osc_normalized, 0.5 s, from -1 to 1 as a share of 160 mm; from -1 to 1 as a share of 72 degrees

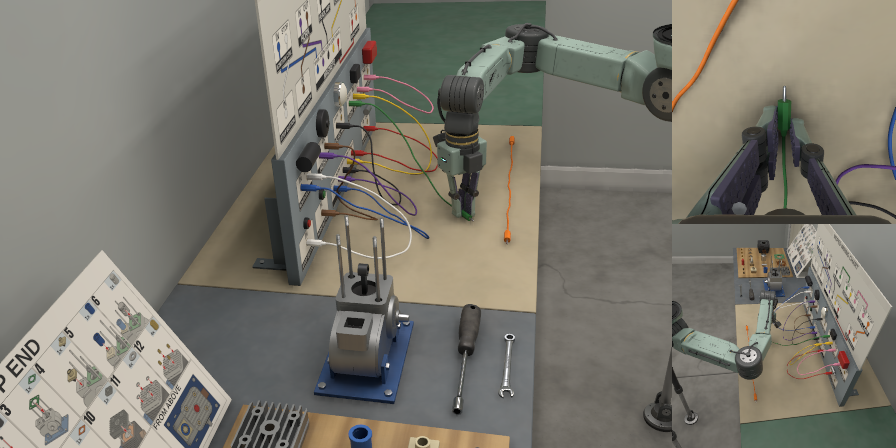R 635 143 20, 0 0 -100, 75 66 0, 12. Base. Camera 513 1501 812, 24 -82 -52, -97 -23 -8

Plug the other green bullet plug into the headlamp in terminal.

[0.012, -0.009, 0.276, 0.020, 0.012, -0.092, 1.00, 0.000, 0.000, 0.000]
